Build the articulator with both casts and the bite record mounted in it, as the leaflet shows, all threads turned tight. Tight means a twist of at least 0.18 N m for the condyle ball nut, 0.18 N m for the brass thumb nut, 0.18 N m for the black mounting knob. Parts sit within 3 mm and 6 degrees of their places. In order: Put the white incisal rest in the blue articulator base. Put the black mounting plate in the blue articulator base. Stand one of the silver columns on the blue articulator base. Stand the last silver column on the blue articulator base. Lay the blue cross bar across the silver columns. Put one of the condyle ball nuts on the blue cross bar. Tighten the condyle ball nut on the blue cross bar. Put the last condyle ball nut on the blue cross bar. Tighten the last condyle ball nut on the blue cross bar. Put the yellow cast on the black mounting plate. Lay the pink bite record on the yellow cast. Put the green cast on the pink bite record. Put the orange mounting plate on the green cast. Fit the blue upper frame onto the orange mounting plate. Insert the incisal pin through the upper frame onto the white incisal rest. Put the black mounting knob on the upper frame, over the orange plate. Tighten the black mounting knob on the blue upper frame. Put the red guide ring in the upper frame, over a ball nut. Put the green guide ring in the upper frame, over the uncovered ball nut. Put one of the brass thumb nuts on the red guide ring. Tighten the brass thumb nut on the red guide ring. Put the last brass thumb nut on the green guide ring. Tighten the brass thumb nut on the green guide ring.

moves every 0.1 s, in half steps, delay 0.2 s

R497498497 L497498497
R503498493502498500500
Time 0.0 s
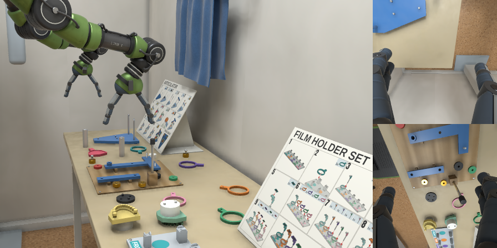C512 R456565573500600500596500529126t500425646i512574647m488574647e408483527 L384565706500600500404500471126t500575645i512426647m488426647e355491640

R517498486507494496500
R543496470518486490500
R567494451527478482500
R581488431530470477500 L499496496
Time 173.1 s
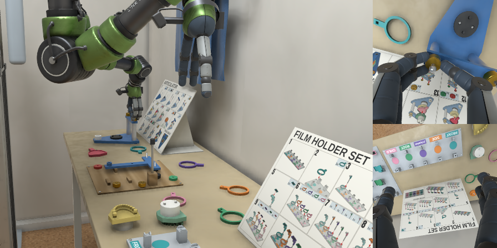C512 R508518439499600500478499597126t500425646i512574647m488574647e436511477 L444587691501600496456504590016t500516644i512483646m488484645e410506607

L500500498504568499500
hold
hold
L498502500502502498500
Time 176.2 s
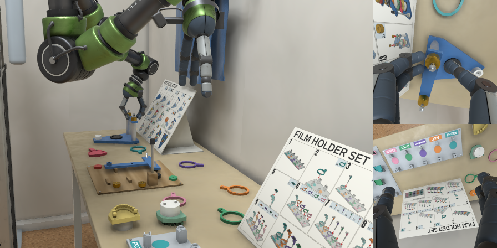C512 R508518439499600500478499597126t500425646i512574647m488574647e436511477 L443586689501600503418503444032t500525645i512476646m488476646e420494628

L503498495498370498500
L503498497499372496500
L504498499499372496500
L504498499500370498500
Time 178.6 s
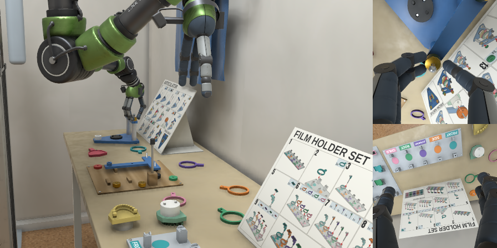C512 R508518439499600500478499597126t500425646i512574647m488574647e436511477 L445587690499600498566502575023t500520645i512480646m488480646e402508601

Lt500496499i500503499m500504499
Lt500486494i500511496m500511496
Lt500478489i500519493m500518493
L500498498500512500500t500478488i500519493m500519492
L500500498500546500500t500478489i500519493m500519492
L502502498500582500500t500481492i500516495m500516494
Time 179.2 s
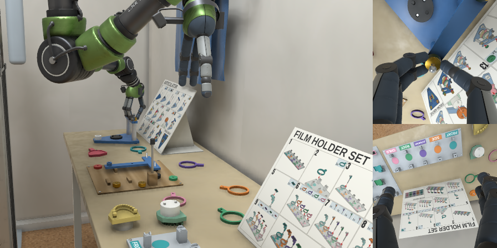C512 R508518439499600500478499597126t500425646i512574647m488574647e436511477 L445587690499600498566502575016t500516644i512482646m488483646e402508601

L501502496500608500500t500485494i500513496m500513495
L501502496500620498500t500484493i500514495m500514495
L501502496500624498500t500481492i500516494m500516494
L499502496500624498500t500479490i500518493m500518493
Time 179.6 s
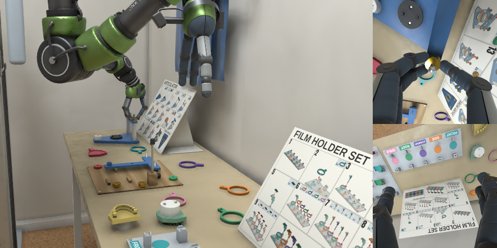C512 R508518439499600500478499597126t500425646i512574647m488574647e436511477 L445587690497600499591503542016t500516644i512482646m488483646e403507605

L499502496500624498500t500478489i500519492m500519492
L499502494498624498500
L497502497498626498500
L497502497498626500500
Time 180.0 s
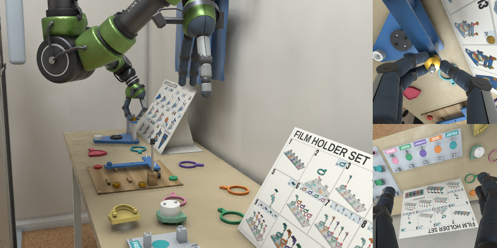C512 R508518439499600500478499597126t500425646i512574647m488574647e436511477 L445587689497600502594503467015t500515644i512482646m488483646e405503616

L495500497498626500500
L495500497498622502500
L496500499497608503500
L496500499498592502500
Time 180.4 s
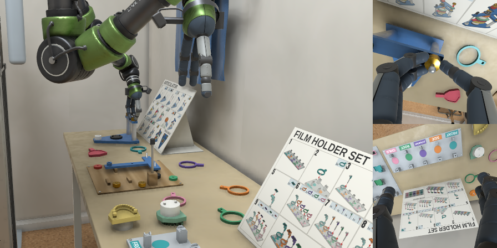C512 R508518439499600500478499597126t500425646i512574647m488574647e436511477 L444587689499600503544503410015t500515644i512483645m488483646e411496629

L498500500498580500500
L498500498500576500500
L498500500500576502500
L498500500500576502500
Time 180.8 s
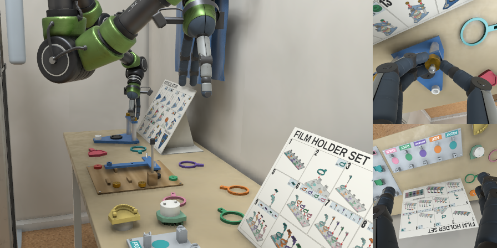C512 R508518439499600500478499597126t500425646i512574647m488574647e436511477 L444587689501600502485502401015t500515644i512483645m488483646e417490635

L498500500500576502500
L498500500500574502500
L498500500500576502500
L498500500502576502500
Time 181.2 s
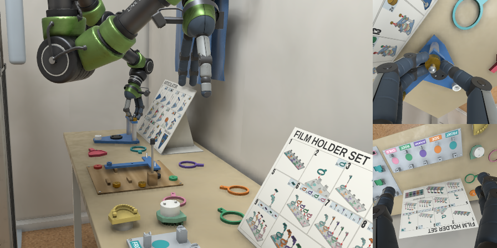C512 R508518439499600500478499597126t500425646i512574647m488574647e436511477 L444587689502600501442502418015t500515644i512483645m488484646e420489635

L498500500502576502500
L500500500502572502500
L500500500500550502500
L500500498500526502500
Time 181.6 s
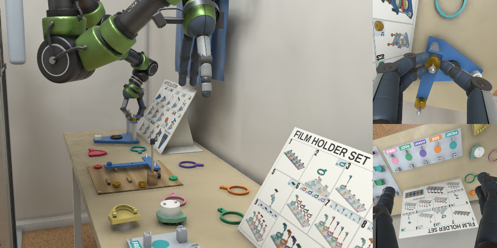C512 R508518439499600500478500597126t500425646i512574647m488574647e436511477 L443587690502600501412502452015t500516644i512483645m488484646e421493629

hold
hold
hold
L499500496502502500500t500489496i500510497m500509497
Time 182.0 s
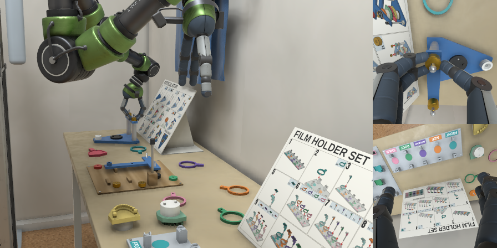C512 R508518439499600500478500597126t500425646i512574647m488574647e436511477 L443587690502600500404502472015t500515644i512482646m488485645e421494627

Lt500499500i500501500m500501500
Lt500501500i500499500m500499500
Lt500502500i500497500m500497500
L500500498t500503500i500497500m500497500
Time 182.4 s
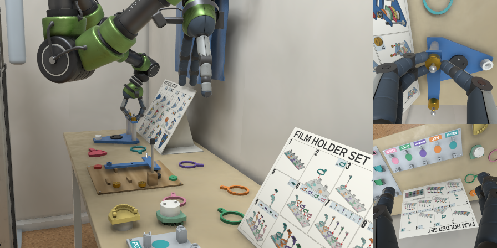C512 R508518439499600500478500597126t500425646i512574647m488574647e436511477 L443587690502600500404502473017t500517644i512481646m488484646e420495626

Lt500503500i500496500m500497500
Li500499500
hold
Lt500503500i500499500m500497500
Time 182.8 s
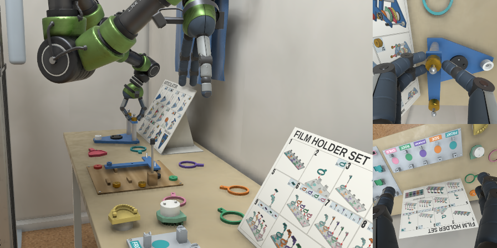C512 R508518439499600500478499597126t500425646i512574647m488574647e436511477 L444587690502600500404502473024t500520644i512477646m488480646e420495626

Lt500503501m500497500
Lt500503501m500497500
Lt500503501
Li500499500
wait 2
L500478498t500509500i500491500m500491500
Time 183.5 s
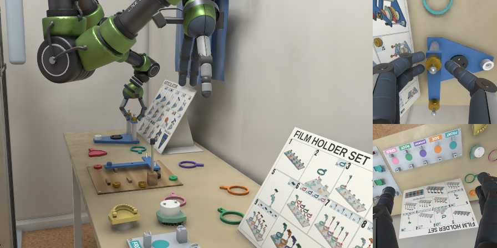C512 R508518439499600500478499597126t500425646i512574647m488574647e436511477 L444587690502600501404502473032t500525645i512476646m488476646e420495626

L500456498t500517500i500483500m500482500
L499436496t500524500i500476500m500476500
L500432490500506500500t500520500i500479500m500479500
L508454461500524500500i500487500m500487500
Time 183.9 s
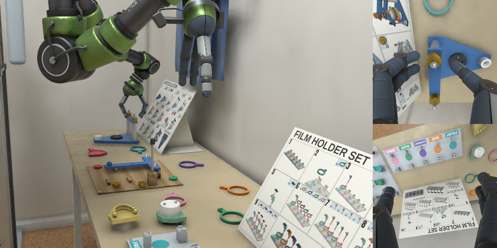C512 R508518439499600500478500597126t500425646i512574647m488574647e436511477 L444583690502600501404502473055t500537646i512465646m488465646e420496625

L519486426500546502500
L528516400500564502500
L531530389500574502500
L531536389500576500500
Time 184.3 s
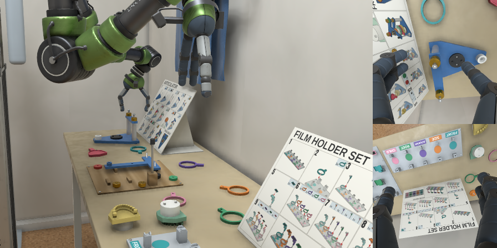C512 R508518439499600500478500597126t500425646i512574647m488574647e436511477 L446576682502600501400502491087t500553646i512449647m488449647e416502615

L530538391500578500500
L530538393500576500500
L529536396500576500500
L529534398500576500500
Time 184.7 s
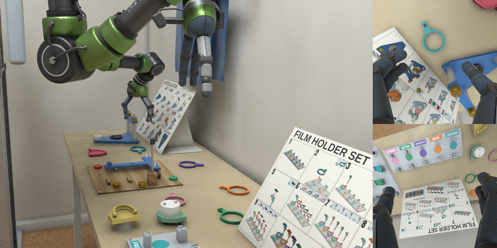C512 R508518439499600500478499597126t500425646i512574647m488574647e436511477 L452583662501600500407501537087t500553646i512448647m488448647e410508597

L528534400500576500500
L526534404500574500500
L524532411500570498500
L519526426500560498500
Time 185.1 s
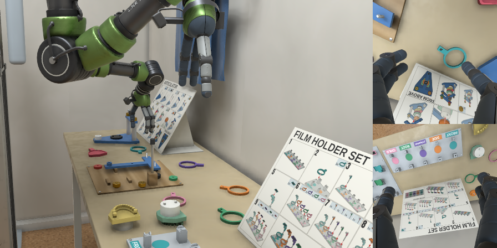C512 R508518439499600500478499597126t500425646i512574647m488574647e436511477 L457589644500600500435500576087t500553646i512448647m488448647e401511585

L514520442500546498500
L509512465500528498500
hold
hold
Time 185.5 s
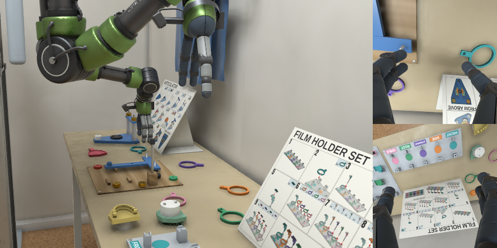C512 R508518439499600500478499597126t500425646i512574647m488574647e436511477 L461594631500600500465500594087t500553646i512448647m488448647e394511580

hold
hold
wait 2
B499498500
B495491500
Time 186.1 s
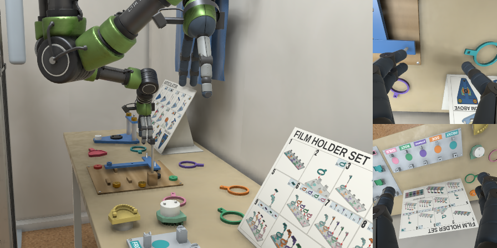C512 R508518439499600500478499597126t500425646i512574647m488574647e436511477 L462594630500600500468500595087t500553646i512448647m488448647e393511580

B490482500
B484473500
B480464500
B475457500
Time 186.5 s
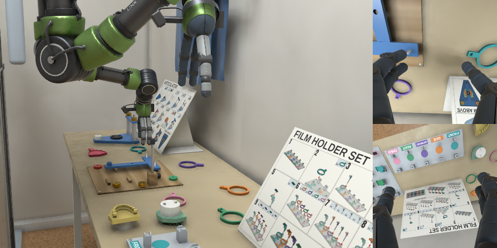C512 R508518436499600500478500597126t500425646i512574647m488574647e436511472 L461595627500600499468501595087t500553646i512448647m488448647e392511575

B472451500
B470447499
B468444499
B467442500
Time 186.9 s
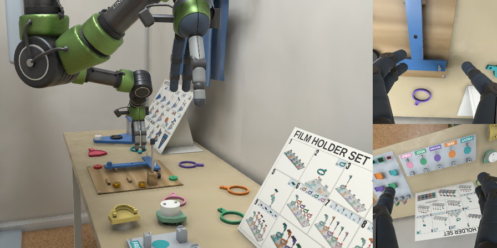C512 R504518414499600500478499597126t500425646i512574647m488574647e432511452 L458594605500600500468500595087t500553646i512448647m488448647e388511554

B467442500
B469444500
B470448500
B473453500
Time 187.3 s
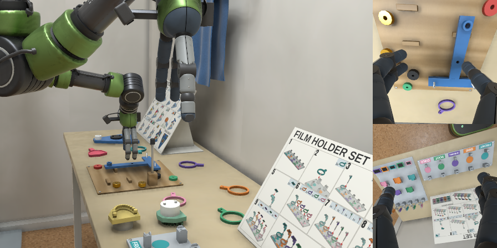C512 R500518385499600500478499597126t500425646i512574647m488574647e428511423 L454594577500600500468500595087t500553646i512448647m488448647e385511526

B477459499
B481466499
B486474500
B491484500
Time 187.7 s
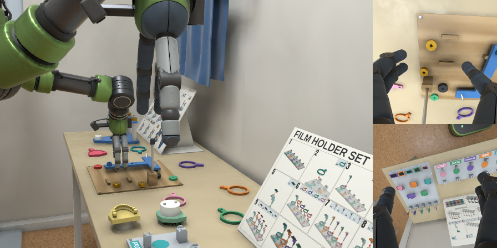C512 R496518360499600501478499598126t500425646i512574647m488574647e425511399 L450594552500600500468500595087t500553646i512448647m488448647e381511502

B496493500
hold
hold
hold
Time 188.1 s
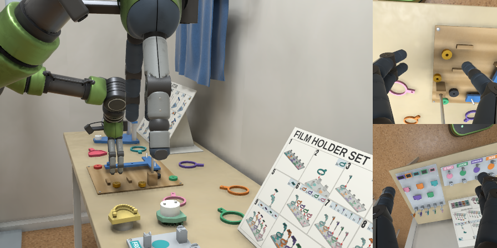C512 R495518351499600501478499598126t500425646i512574647m488574647e423511390 L449594543501600500468500595087t500553646i512448647m488448647e380511493

hold
hold
L504496479500512500500
L510496461500526500500
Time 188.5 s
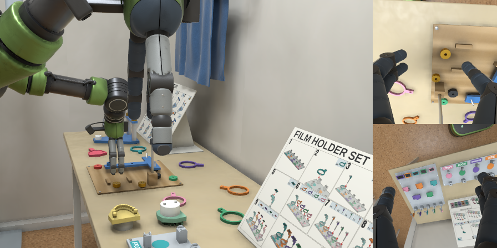C512 R495518353499600500478500598126t500425646i512574647m488574647e423511390 L449594545500600500468500595087t500553646i512448647m488448647e380511494

L518496439500546500500
L522496422500560500500
L525496409500568500500
L528494402498572500500
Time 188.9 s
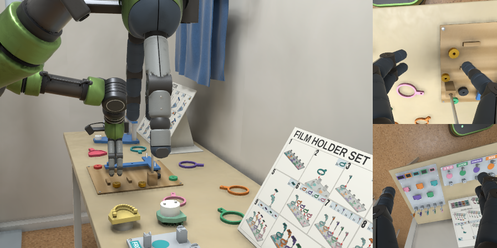C512 R495518352499600501478499598126t500425646i512574647m488574647e423511390 L451594538500600500482500598087t500553646i512448647m488448647e377511493

L530494400498574500500
L530494400498576500500
L528494400498576498500
L528494400498576498500
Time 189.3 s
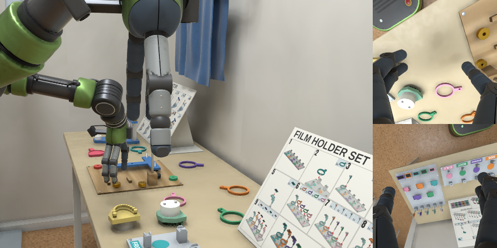C512 R495518352499600500478499598126t500425646i512574647m488574647e423511390 L456593522499600500525500597087t500553646i512448647m488448647e371510493

L530494400496576499500
L530494400496574501500
L528494402496572501500
L525496409498566500500
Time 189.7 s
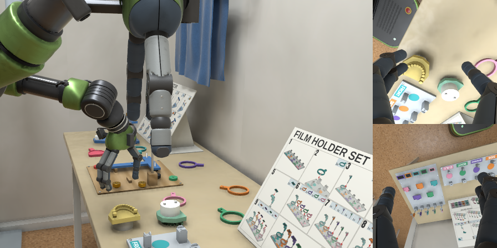C512 R495518353499600500478499598126t500425646i512574647m488574647e423511390 L461592504499600500566500575087t500553646i512448647m488448647e368510495

L518508433498548498500
L511518457498530498500
L504516481
L501508494498506500500
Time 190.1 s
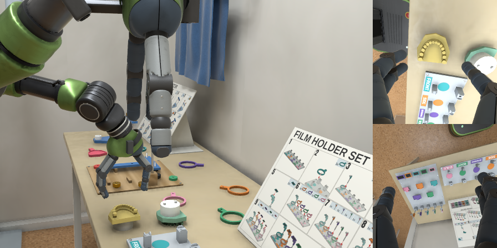C512 R495518352499600500478499598126t500425646i512574647m488574647e423511390 L466592488498600500590501543087t500553646i512448647m488448647e370510497

hold
hold
hold
hold
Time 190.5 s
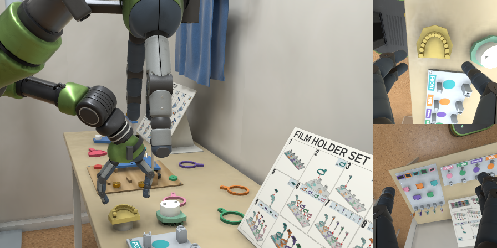C512 R495518352499600500478499598126t500425646i512574647m488574647e423511390 L467594485498600500593502537087t500553646i512448647m488448647e372510496

hold
hold
L497500503
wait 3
L498518500
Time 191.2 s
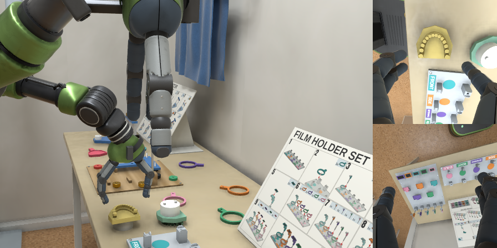C512 R495518352499600500478499598126t500425646i512574647m488574647e423511390 L467594485498600499593502537087t500553646i512448647m488448647e372510496

L498538500
L498556498
L498560500
L498552498
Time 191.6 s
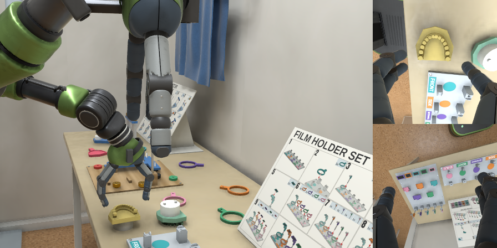C512 R495518352499600500478499598126t500425646i512574647m488574647e423511390 L467597485498600499593502537087t500553646i512448647m488448647e373511496

L498538500
L498520500
L496508501
hold
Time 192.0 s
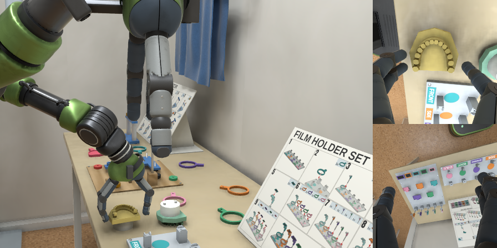C512 R495518352499600500478499598126t500425646i512574647m488574647e423511390 L467606485498600499593502537087t500553646i512448647m488448647e377511495

hold
Lt500492500i500508500m500509500
L498500500t500488500i500512500m500512500
Lt500488500i500512500m500512500
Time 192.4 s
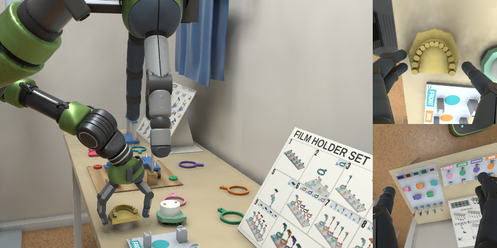C512 R495518352499600500478499598126t500425646i512574647m488574647e423511390 L467608485498600499593502537087t500553646i512449647m488448647e377511495

Lt500488500i500499500m500512500
Lt500496500i500504500m500502500
Lt500488498i500511499m500508499
Lt500480496i500519498m500516498
Lt500478496i500520498m500517498
L498492500t500477496i500522498m500519498
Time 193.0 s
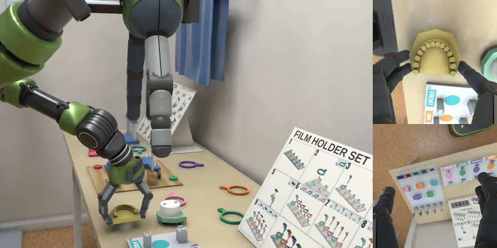C512 R495518352499600500478499598126t500425646i512574647m488574647e423511390 L467608485498600499593502537070t500543646i512455647m488458647e377511495

L498478500m500519497
L499468515500490498500
L500462539500472498500i500521497
L504460567500452500500
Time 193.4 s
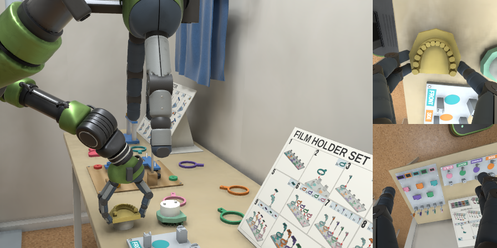C512 R495518352499600500478499598126t500425646i512574647m488574647e423511390 L467607485498600499593502537068t500542645i512456647m488458647e376511495

L507458591502438500500
L508458603502430500500
L506460605502426500500
L506462595502432500500
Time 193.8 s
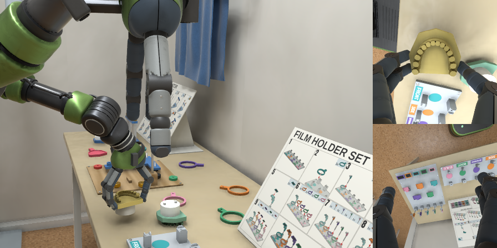C512 R495518352499600501478499598126t500425646i512574647m488574647e423511390 L468600495499600498581502559068t500542645i512456647m488458646e375511495

L505468579502444500500
L502478555502462502500
L500488529
hold
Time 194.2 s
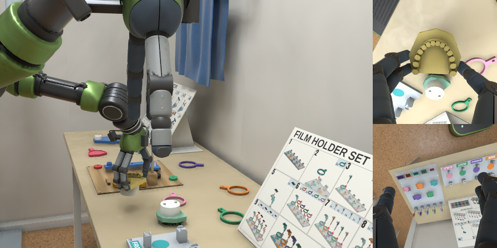C512 R495518353499600500478499598126t500425646i512574647m488574647e423511390 L469594512500600498550502586068t500542645i512456647m488458646e378511494

hold
L498498500
hold
B500502500
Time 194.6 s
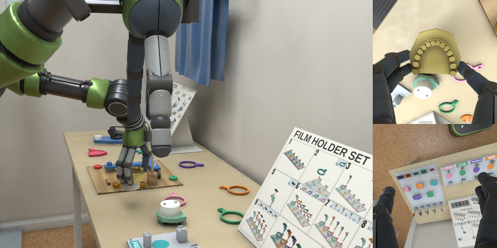C512 R495518352499600500478499598126t500425646i512574647m488574647e423511390 L469592516499600499543501590068t500542645i512456647m488458646e379511494

B501506500
B501513500
B502520500
B502527500
B502534500
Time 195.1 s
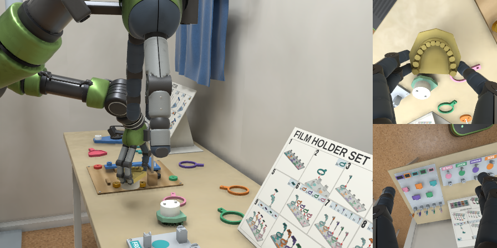C512 R495519354499600501478499598126t500425646i512574647m488574647e423511393 L469592518499600499543501590068t500542645i512456647m488458646e379511497

B503540500
B504545500
B504550500
B504555500
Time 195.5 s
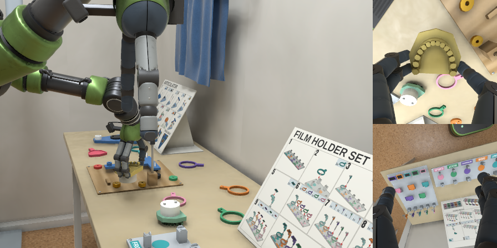C512 R490518369499600501478499598126t500425646i512574647m488574647e418511407 L464592532499600499543501590068t500542645i512456647m488458646e375511510

B504559500
B505563500
B505566500
B505568500
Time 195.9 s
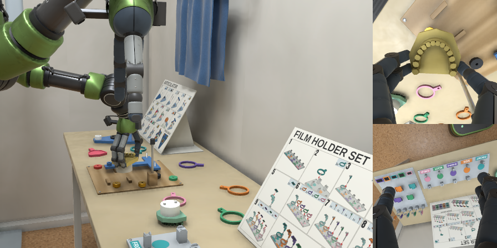C512 R484518391499600501478499598126t500425646i512574647m488574647e412511429 L458592555499600499543501590068t500542645i512456647m488458646e368511533

B505569500
B506570499
B506571499
B506571500
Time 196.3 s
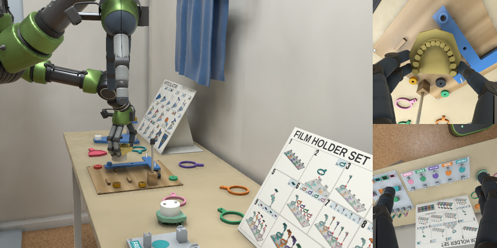C512 R475518420499600500478499598126t500425646i512574647m488574647e403511458 L449592584499600499543501590068t500542645i512456647m488458646e359511562

B505569500
B505567500
B505565500
B505562500
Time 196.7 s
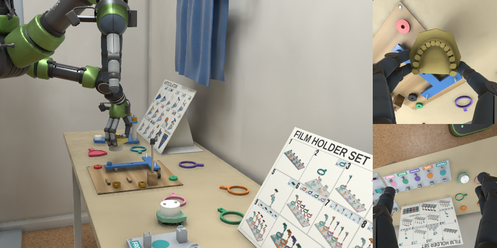C512 R466518450499600500478499598126t500425646i512574647m488574647e394511488 L441592613499600499543501590068t500542645i512456647m488458646e351511591

B504558500
B504553500
B504548500
B503543500
